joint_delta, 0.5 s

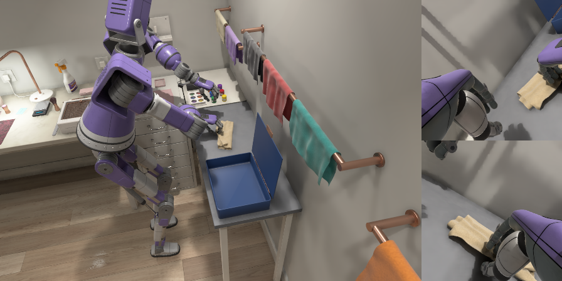R joints 68 -1 -110 86 -6 -94 117, 397 107 744, 31 0 -95, 94 -14 31, 23, tips 15 28 124, 21 66 125, 4 65 125, -13 66 122. L joints 42 80 -63 125 -4 -28 69, 406 261 842, 26 -1 -97, -88 42 -24, 23, tips 15 -28 124, 21 -66 125, 4 -66 125, -13 -67 122. Torso joints 459. Base. Camera 232 -1137 1757, 8 75 -65, 99 -16 -6

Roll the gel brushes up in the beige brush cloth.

R509518516561513470480499t500500500i500500500m500500500r500501500 L500500500500500500500501t500501500i500500500m500500500r500500500 B500500500
